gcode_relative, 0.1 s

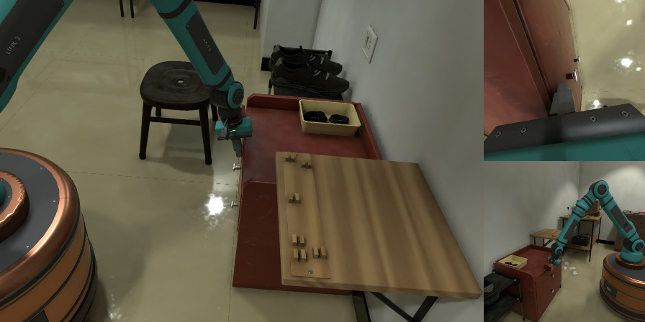R 714 380 411, 24 -1 -97, -97 0 -24, 0. Base. Camera 691 -646 1209, 3 78 -63, 100 3 8

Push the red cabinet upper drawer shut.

G91 G1 X0.9 Y0.0 Z0.1
